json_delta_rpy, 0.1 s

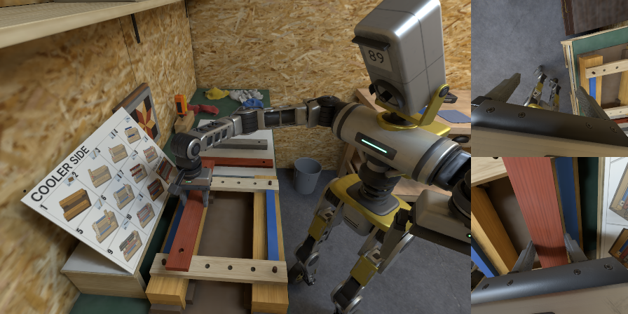R 578 -227 191, 0 0 -100, 81 -59 0, 54. L 388 263 389, 0 0 -100, 46 -89 -1, 110. Base. Camera 729 268 737, -41 -69 -60, -85 52 -1

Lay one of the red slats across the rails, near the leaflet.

{"right": {"position": {"x": -0.1, "y": 0.2, "z": -6.1}, "grip": 0.36}}
